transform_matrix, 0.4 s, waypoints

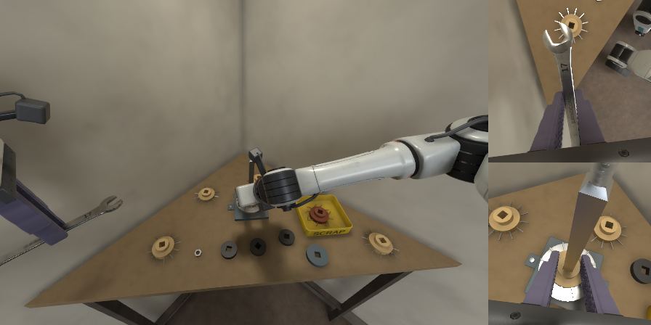R 527 -83 62, 62 10 -78, 16 -99 0, 32. L 359 290 221, 0 0 -100, -80 -60 0, 17. Base. Camera 155 -12 505, 76 -11 -64, -14 -99 0
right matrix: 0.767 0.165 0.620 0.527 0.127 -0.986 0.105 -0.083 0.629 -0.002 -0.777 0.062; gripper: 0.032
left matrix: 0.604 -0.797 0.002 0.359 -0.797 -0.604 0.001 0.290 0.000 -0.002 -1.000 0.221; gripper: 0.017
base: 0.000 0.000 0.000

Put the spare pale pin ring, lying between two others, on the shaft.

right matrix: 0.765 0.154 0.626 0.527 0.119 -0.988 0.098 -0.083 0.633 0.000 -0.774 0.062; gripper: 0.050
left matrix: 0.612 -0.791 0.005 0.359 -0.791 -0.612 -0.010 0.289 0.011 0.002 -1.000 0.222; gripper: 0.000
base: 0.000 0.000 0.001
